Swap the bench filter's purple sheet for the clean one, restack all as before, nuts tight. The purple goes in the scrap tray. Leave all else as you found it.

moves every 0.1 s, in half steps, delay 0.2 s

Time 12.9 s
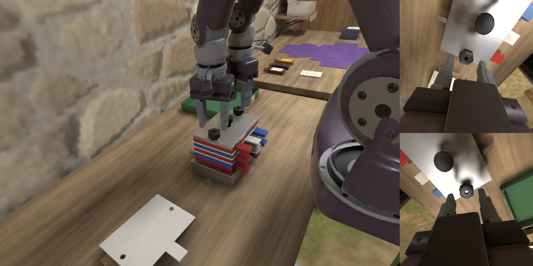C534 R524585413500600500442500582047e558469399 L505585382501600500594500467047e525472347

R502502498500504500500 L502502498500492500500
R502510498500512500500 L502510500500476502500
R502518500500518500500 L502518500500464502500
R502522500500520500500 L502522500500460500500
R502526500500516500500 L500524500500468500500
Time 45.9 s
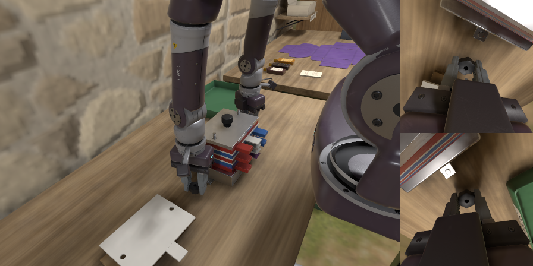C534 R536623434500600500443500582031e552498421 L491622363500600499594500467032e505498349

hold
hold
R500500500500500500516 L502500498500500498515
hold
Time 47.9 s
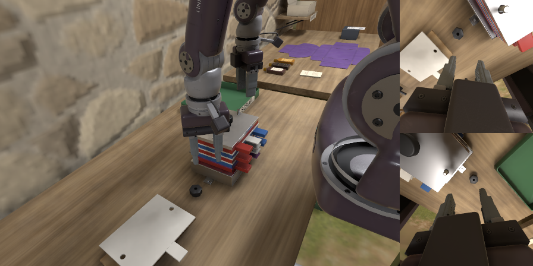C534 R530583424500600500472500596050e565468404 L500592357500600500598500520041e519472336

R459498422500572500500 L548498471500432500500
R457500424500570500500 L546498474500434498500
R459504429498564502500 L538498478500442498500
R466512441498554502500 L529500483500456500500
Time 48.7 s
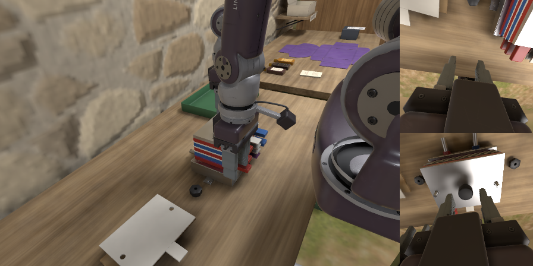C534 R514586398501600500554500584050e555472390 L515592348500600500555500584041e527468333

R502524500
R502512500
hold
hold
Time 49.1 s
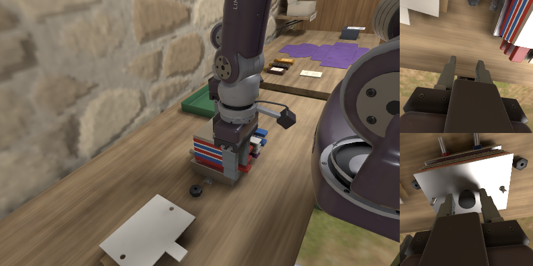C534 R514592398500600500555500583050e551476391 L515592348500600500554500584041e527468333

hold
R502498498500500500460
R502498498500500500460
R502498500500500500460
R502498500500500500490
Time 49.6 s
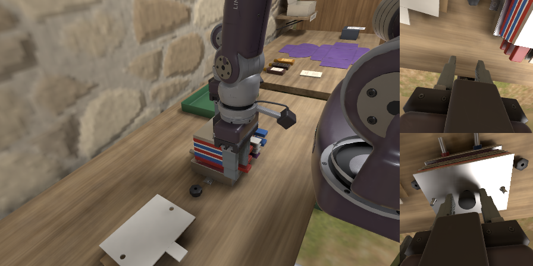C534 R514593398500600499555500583049e550477391 L515592348500600500555500584041e527468333

R502490500500500500490
R502474500500500500490
R502452500
R502438500
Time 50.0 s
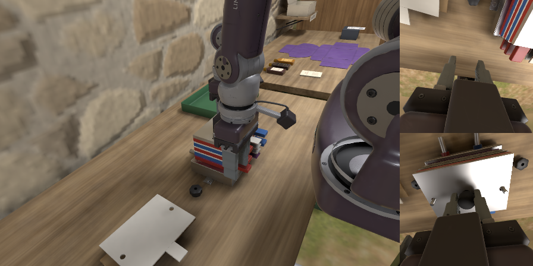C534 R514592398501600499555500583031e551476391 L515592348500600500555500584041e527468333

R515434507 L504494504
R540442522 L507484515
R564460538 L513482537
R581482549 L522490562
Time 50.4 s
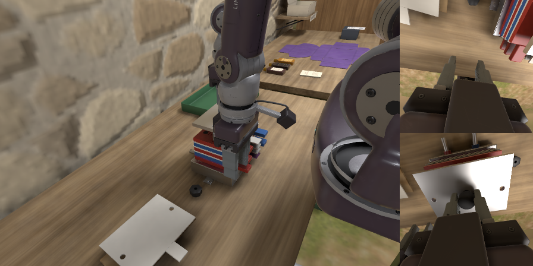C534 R515582398501600499555500584031e557469390 L515592348500600500554500584041e527468333

R592494556 L527498578
R594496558502500500500 L528500586
R594496556 L528504582
R593496552 L524510568
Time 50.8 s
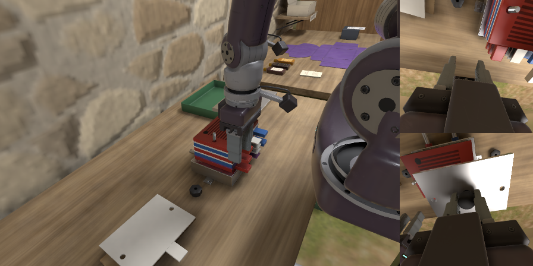C534 R531577408500600499555501584031e568463394 L519590360500600500554500584041e532468338

R591498552 L516520545
R591504552500500498500 L508532519
R579526545 L502538502
R559556533 L500536498
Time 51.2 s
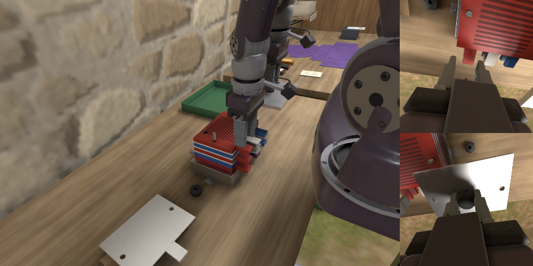C534 R550577420499600500555501584031e579460398 L524592375500600500554500584041e534472347

R536584519 L500526498
R517596506
R504600498
R502600496 L502498496
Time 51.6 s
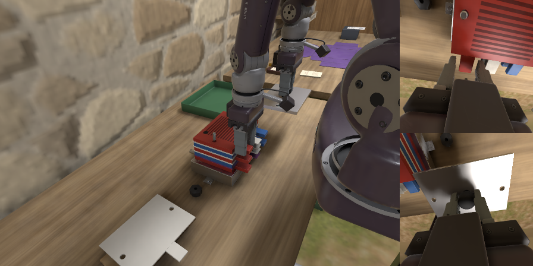C534 R563589428500600500555500584031e579466409 L524599375500600500555500584041e533478351

R501592494e455586552
R504578496e458576548
R502560496e469562535
R502540496e482544522
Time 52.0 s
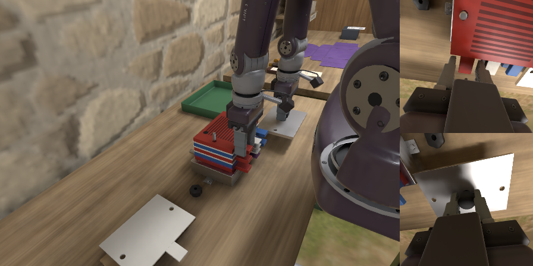C534 R563611428500600500555500584031e568484422 L524599375500600500555500584041e533478351

R500522496
hold
hold
hold
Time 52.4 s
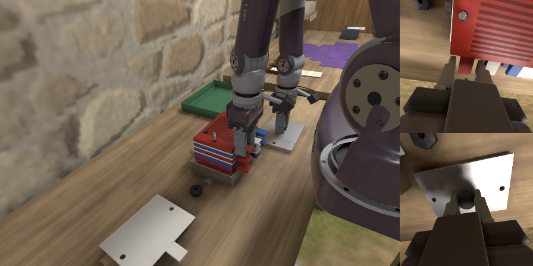C534 R564621428500600500555500584031e564494427 L524599375500600500555500584041e533478351

R502496498
R502498498500500500519 L500500498500500500460
hold
hold
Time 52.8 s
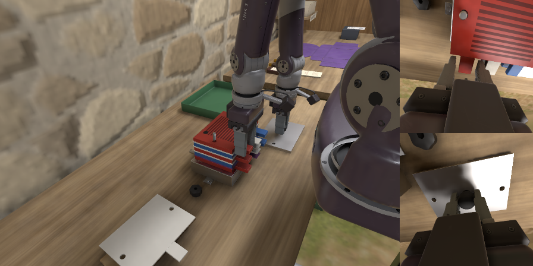C534 R564622428500600500555500584031e563495427 L524599375500600500555500584040e533478351

hold
R500486498 L502488496
R500462498 L502468496
R502456498 L500444500
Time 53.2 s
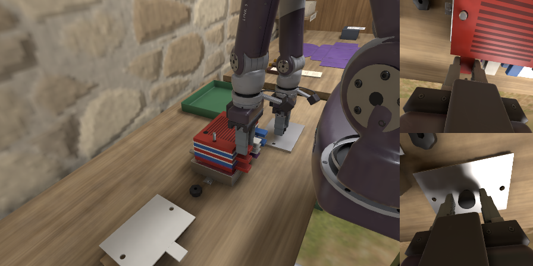C534 R564621428500600500555500584050e563494427 L524599375500600500555500584026e533478351

R502474496 L500424498
L483424494
L455440488
L426464483
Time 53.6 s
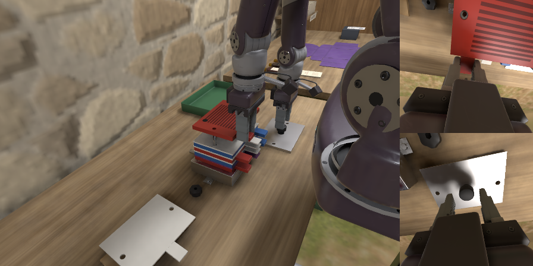C534 R564615428500600500555500584050e566488425 L524587375500600500555500584026e535471345

L405484477
L395496474
L391498472
L391498472
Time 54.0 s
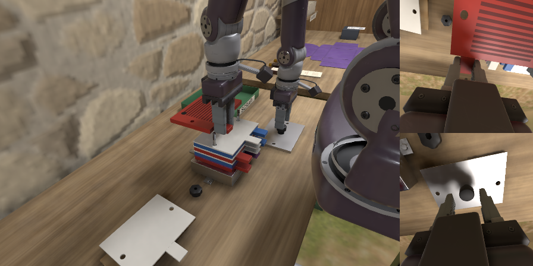C534 R563615428500600500555500584050e565488425 L508581371501600500554499584026e529467339

L393498472
L393500472
L393498472
L393504472
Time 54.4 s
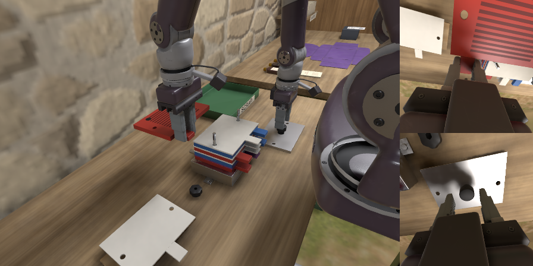C534 R564615428500600500555500584050e566488425 L485581366501600500555500584026e517470336

L393512474
L401532475
L416556478
L436578482
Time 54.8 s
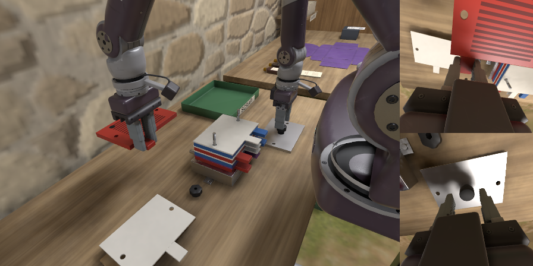C534 R563615428500600500555500584050e566488425 L463583361501600500554500584026e505476334

L461594488
L481604494
L494608497
L500600498
